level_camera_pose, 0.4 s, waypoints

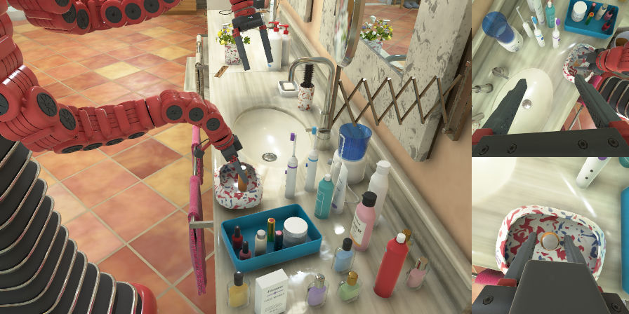R 19 721 944, 40 91 9, 23 0 -97, 45. L 65 411 1085, 28 90 -33, -79 1 -62, 80. Camera 787, 0 57 82, 100 0 0
R505680486540591509523500403045 L516603521528590467421501438080

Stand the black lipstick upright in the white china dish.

R500668484540591510523500403045 L516603521528590467421502438080
